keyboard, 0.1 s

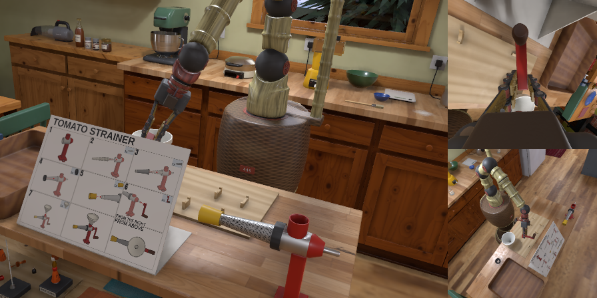R -181 454 1128, -42 91 4, -91 -42 -5, 23. Base. Camera 641, 4 39 92, 100 -9 0

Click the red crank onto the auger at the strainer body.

> r1 x22
